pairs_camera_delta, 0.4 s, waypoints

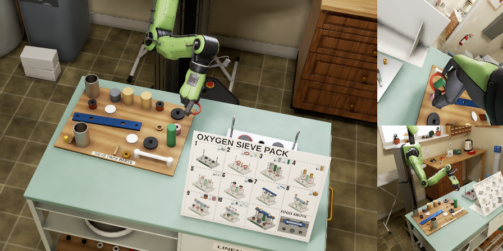R 15 -60 1774, -5 63 78, -44 69 -58, 30, tips 16 16 107, 16 79 108, 6 44 63, -10 42 56. Base. Camera 1500, 4 -63 -78

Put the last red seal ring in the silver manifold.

position x=+110 y=+13 z=-21 rotation rx=+1.0 ry=-16.1 rz=-20.1 grip=-16 thumb thumb_x=+0 thumb_y=+5 thumb_z=-1 index index_x=+1 index_y=-7 index_z=-2 middle middle_x=+0 middle_y=+0 middle_z=+0 ring ring_x=+0 ring_y=-1 ring_z=+1 | base forward=+0 left=+0 turn_left=+0.0
